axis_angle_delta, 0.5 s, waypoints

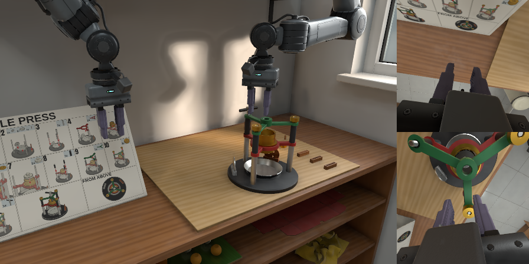R 62 -33 247, -1 0 -100, -81 -58 1, 34. L 140 379 237, 0 0 -100, 0 -100 0, 30. Base. Camera -580 556 505, 80 -48 -36, -51 -86 -1

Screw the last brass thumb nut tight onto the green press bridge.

right position: 2.6 -5.1 2.0; rotation: 0.00 -0.04 1.00 24.8
left position: 0.0 0.0 0.0
base: 0.0 0.0 0.0
